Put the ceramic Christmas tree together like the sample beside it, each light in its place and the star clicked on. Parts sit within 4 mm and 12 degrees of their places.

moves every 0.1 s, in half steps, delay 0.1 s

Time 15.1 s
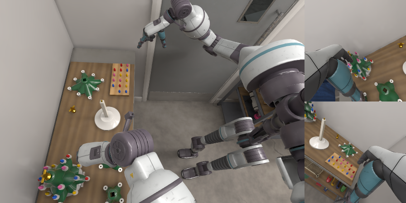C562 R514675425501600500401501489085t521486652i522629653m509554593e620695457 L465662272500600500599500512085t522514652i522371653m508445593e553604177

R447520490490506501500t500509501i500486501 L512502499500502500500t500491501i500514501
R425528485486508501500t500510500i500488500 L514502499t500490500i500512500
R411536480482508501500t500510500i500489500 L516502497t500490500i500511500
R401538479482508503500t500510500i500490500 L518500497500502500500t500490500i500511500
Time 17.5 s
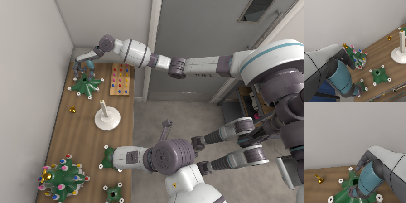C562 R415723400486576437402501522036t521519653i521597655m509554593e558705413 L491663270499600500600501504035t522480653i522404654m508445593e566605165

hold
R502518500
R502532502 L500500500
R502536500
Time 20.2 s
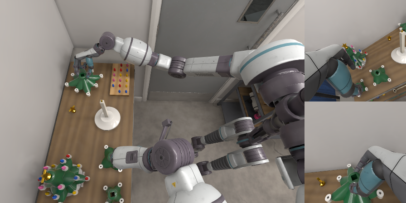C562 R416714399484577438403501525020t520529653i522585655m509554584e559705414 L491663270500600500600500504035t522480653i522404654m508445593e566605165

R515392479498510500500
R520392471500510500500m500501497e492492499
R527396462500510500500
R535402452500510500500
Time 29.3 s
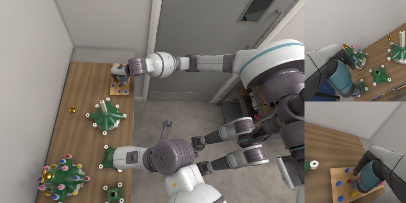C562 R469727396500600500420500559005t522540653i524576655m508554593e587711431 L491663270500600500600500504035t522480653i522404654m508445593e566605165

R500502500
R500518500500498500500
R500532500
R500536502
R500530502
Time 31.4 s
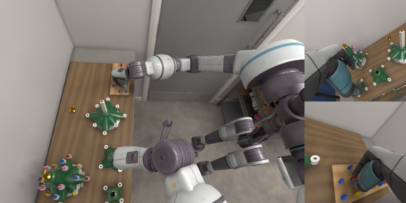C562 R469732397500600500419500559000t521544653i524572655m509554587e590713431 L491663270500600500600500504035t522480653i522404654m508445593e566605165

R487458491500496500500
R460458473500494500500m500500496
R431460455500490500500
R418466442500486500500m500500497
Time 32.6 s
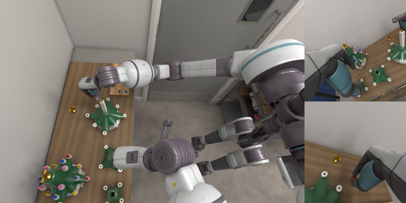C562 R435713363501600501408500539000t522544653i524572655m509556579e552702406 L491663270500600499600500504035t522480653i522404654m508445593e566605165

R503492396500486502500
R523500399500486500500e491508461
R539506402498486500500e500514468
R552510407498490500500e508522470
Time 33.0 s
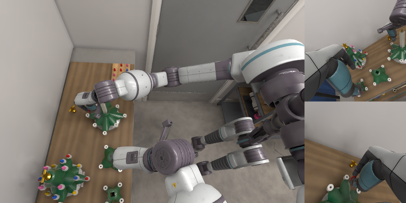C562 R437712338500600501404500528000t522544653i524572655m509556578e547703395 L491663270500600500600500504035t522480653i522404654m508445593e566605165

R560516414498492500500
R561520426
R558522440
R545528459
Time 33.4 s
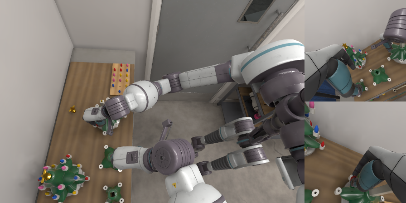C562 R449715321500600500403500523000t522544653i524572655m509556578e549708389 L491663270500600500600500504035t522480653i522404654m508445593e566605165

R528532476
R513520491
R504508498
hold
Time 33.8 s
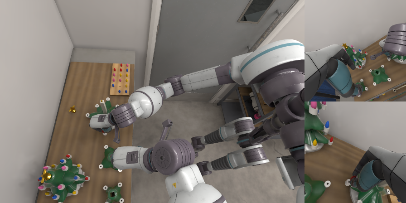C562 R455720316500600500403500523000t522544653i524572655m509556578e553713386 L491663270500600500600500504035t522480653i522404654m508445593e566605165

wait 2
R502500500
R504502498
R502506498
R500510500
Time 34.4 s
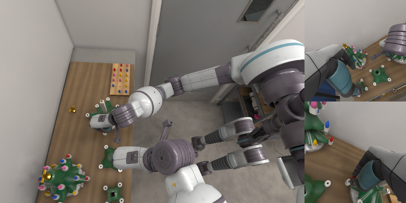C562 R455720316500600500403500523000t522544653i524572655m509556578e554713386 L491663270500600500600500504035t522480653i522404654m508445593e566605165

R500512500
R500512500
R500512500
R500512500
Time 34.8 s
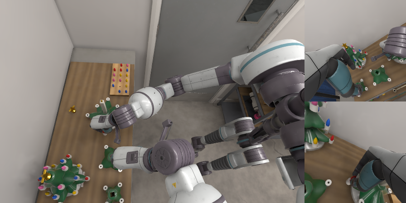C562 R455722316500600500403500523000t522544653i524572655m509556578e554714386 L491663270500600500600500504035t522480653i522404654m508445593e566605165

R500512500
R500512500
hold
hold
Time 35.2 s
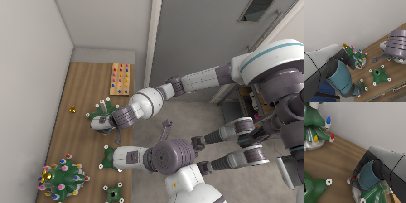C562 R455724316500600500403500523000t522544653i524572655m509556578e556715386 L491663270500600500600500504035t522480653i522404654m508445593e566605165

hold
hold
Rt501506499i501494499
Rt500501500i500499500
Rt500499500i500501500
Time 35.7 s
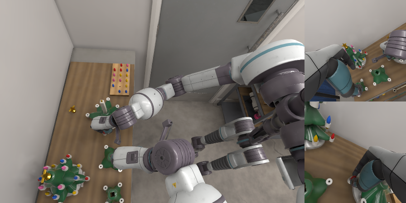C562 R455725316500600500403500523000t522544653i524572655m509556578e556715387 L491663270500600500600500504035t522480653i522404654m508445593e566605165

hold
Rt500499499i500501499
Ri500501500
Rt500496500i499504500
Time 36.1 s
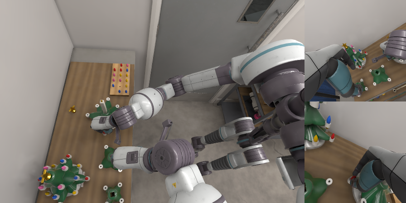C562 R455725316500600500403500523002t521542653i524573655m509556578e556715387 L491663270500600500600500504035t522480653i522404654m508445593e566605165

Rt500496500i499505500
Ri499503500m500500502
Rt500499500m500499506
R500486500m500499504
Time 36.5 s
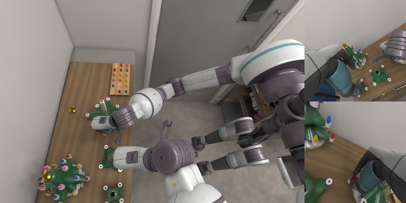C562 R455725316500600500403500523008t521538653i523578655m509556579e556715387 L491663270500600500600501504035t522480653i522404654m508445593e566605165

R500462500m500499508
R491438507m499501505e472474502
R476424522m499502505
R457422541m500500503
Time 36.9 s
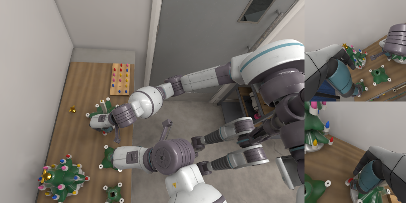C562 R455718316500600500403500523008t521538653i523578655m509555587e553712386 L491663270499600500600501504035t522480653i522404654m508445593e566605165

R444434558500502500500m500500503
R439448572500504500500
R440454580500504500500m500500502
R448460587500504500500
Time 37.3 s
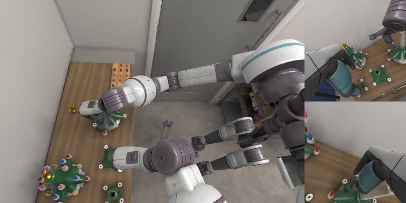C562 R444704328500600500403500524008t521538653i523578655m508556591e545703389 L491663270500600500600500504035t522480653i522404654m508445593e566605165

R456468593502504500500m500499501e489466545
R467476600502504500500m500499501e498472554
R481482605500504502500e510482557
R501492606500504502500
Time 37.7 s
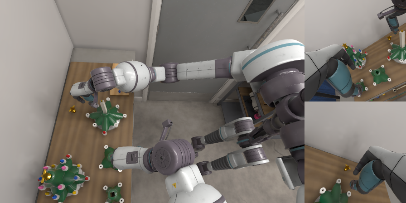C562 R434696347501600501404501527008t521538653i523578655m509555592e542696398 L491663270499600500600501504035t522480653i522404654m508445593e566605165

R523500604500504500500
R544510597500504500500
R558518588500504500500
R571526577500504500500
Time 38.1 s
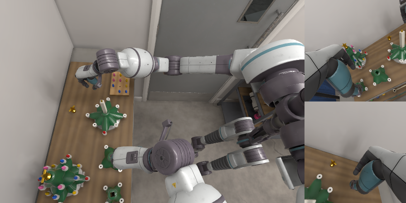C562 R438696370500600500405500530008t521538653i523578655m509554593e550697412 L491663270500600500600500504035t522480653i522404654m508445593e566605165

R580532567500504500500
R584536560500504498500
R587542554500504498500e588518562
R587546546500504498500e592516558
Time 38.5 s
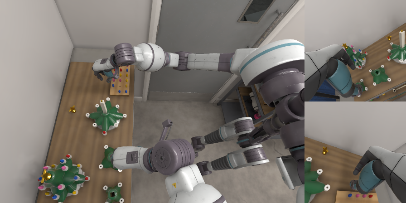C562 R454703385500600500405500532008t521538653i523578655m509554593e567703426 L491663270500600500600500504035t522480653i522404654m508445593e566605165

R588554540500504498500
R580558535500504498500
R570568529
R551568519
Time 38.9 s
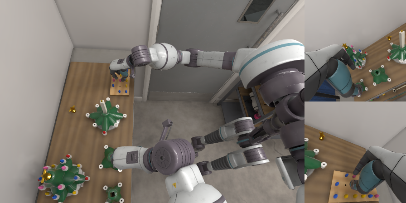C562 R472714394500600500406500535008t521538653i523578655m509554593e588706437 L491663270499600500600501503035t522480653i522404654m508445593e566605165

R527562510
R510544505
R502520500
hold
